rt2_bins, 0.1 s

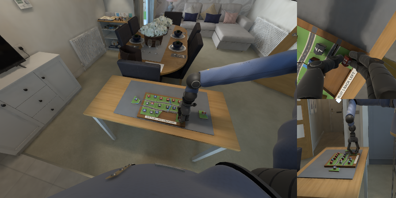R 527 -274 51, -2 -3 -100, -99 -14 2, 16, tips 0 -20 177, 15 17 178, -15 20 178. Base. Camera 133 -8 767, 64 -1 -77, -2 -100 0

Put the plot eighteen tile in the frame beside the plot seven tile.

0 128 128 128 128 128 128 221 128 126 128 128 130 128 128 129 128 128 128 128
